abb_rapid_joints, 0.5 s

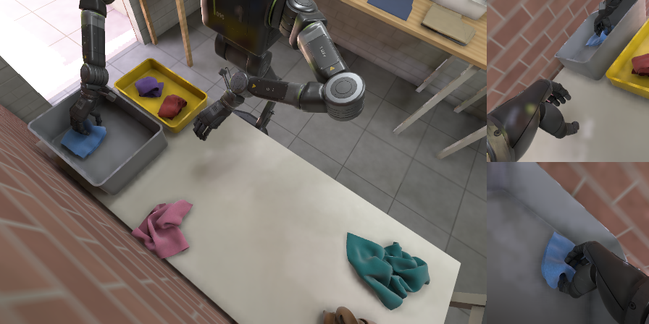R joints 82 40 -118 75 36 -28 79, 618 -277 37, 14 0 -99, 99 1 14, 40, tips 15 21 124, 21 77 125, 4 76 125, -13 73 121, -27 75 109. L joints 96 55 -123 138 21 -56 87, 374 139 148, 14 -6 -99, -91 38 -15, 50, tips 15 -14 124, 21 -79 125, 4 -79 125, -13 -80 122, -27 -82 110. Torso joints 351. Base. Camera 709 492 892, -38 -20 -90, -60 80 7
T_ROB_R: MoveAbsJ [82.3,40.3,-118.4,74.6,36.1,-28.3,79.4], vmax, fine, tool0;
T_ROB_R: g_MoveTo 40.4;
T_ROB_R: Set_thumb [15.2,21.1,124.3];
T_ROB_R: Set_index [21.0,76.8,124.9];
T_ROB_R: Set_middle [4.0,76.3,125.0];
T_ROB_R: Set_ring [-12.8,73.3,121.5];
T_ROB_R: Set_little [-27.3,75.3,109.3];
T_ROB_L: MoveAbsJ [96.4,54.9,-123.1,137.5,20.7,-55.9,87.3], vmax, fine, tool0;
T_ROB_L: g_MoveTo 49.8;
T_ROB_L: Set_thumb [14.6,-14.4,124.1];
T_ROB_L: Set_index [21.4,-79.2,125.2];
T_ROB_L: Set_middle [3.6,-79.3,125.1];
T_ROB_L: Set_ring [-12.9,-79.7,121.6];
T_ROB_L: Set_little [-27.1,-81.8,109.5];
Set_torso [350.6];
Set_base [0.0,0.0,0.0];

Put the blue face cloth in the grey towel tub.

T_ROB_R: MoveAbsJ [83.6,40.4,-119.7,75.3,39.6,-28.6,77.4], vmax, fine, tool0;
T_ROB_R: g_MoveTo 55.5;
T_ROB_R: Set_thumb [15.0,13.2,124.4];
T_ROB_R: Set_index [21.1,81.7,125.5];
T_ROB_R: Set_middle [4.0,86.0,124.9];
T_ROB_R: Set_ring [-12.9,81.2,121.5];
T_ROB_R: Set_little [-27.3,83.3,109.4];
T_ROB_L: g_MoveTo 50.0;
T_ROB_L: Set_thumb [14.7,-14.2,124.1];
T_ROB_L: Set_index [21.3,-79.4,125.2];
T_ROB_L: Set_middle [3.7,-79.4,125.1];
T_ROB_L: Set_ring [-12.8,-79.9,121.6];
T_ROB_L: Set_little [-27.1,-81.9,109.5];
